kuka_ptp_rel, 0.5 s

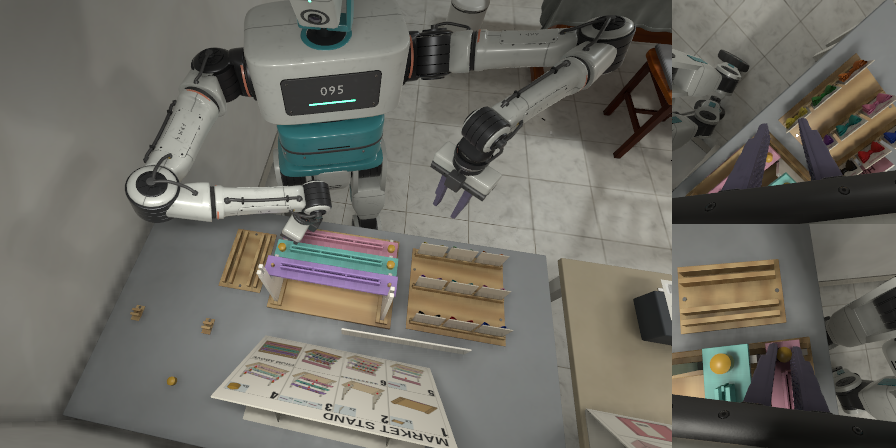R joints 90 23 -110 118 94 -90 37, 279 -140 873, -20 -32 -93, -85 53 0, 19. L joints 126 63 -118 132 105 -84 14, 329 250 1008, 0 0 -100, 77 63 0, 40. Torso joints 387. Base. Camera 723 -49 1730, -47 4 -88, 12 99 -2

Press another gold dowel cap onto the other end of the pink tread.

R: PTP_REL {A1 0.11, A2 -0.01, A3 0.10, A4 0.11, A5 0.10, A6 -0.08, A7 0.10}
R: GRIP(34.0)
L: PTP_REL {A1 0.01, A2 0.06, A3 0.00, A4 0.04, A5 -0.01, A6 -0.01, A7 -0.02}
